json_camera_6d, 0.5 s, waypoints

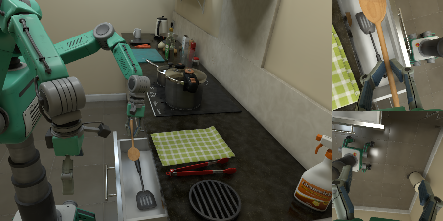R -232 159 638, -6 87 49, 12 49 -86, 116. L -145 103 1088, -14 98 17, -97 -11 -22, 12. Base. Camera 839, 6 -87 -49
{"right": {"position": [-0.232, 0.159, 0.638], "rotation": [0.990, -0.007, 0.138, 0.123, 0.492, -0.862], "gripper": 0.116}, "left": {"position": [-0.145, 0.103, 1.088], "rotation": [0.194, 0.193, -0.962, -0.970, -0.107, -0.217], "gripper": 0.012}, "base": [0.000, 0.000, 0.000]}

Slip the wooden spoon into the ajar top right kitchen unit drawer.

{"right": {"position": [-0.232, 0.159, 0.638], "rotation": [0.990, -0.006, 0.138, 0.123, 0.493, -0.862], "gripper": 0.116}, "left": {"position": [-0.158, 0.227, 1.149], "rotation": [0.208, 0.192, -0.959, -0.959, -0.152, -0.239], "gripper": 0.008}, "base": [0.000, 0.000, 0.000]}
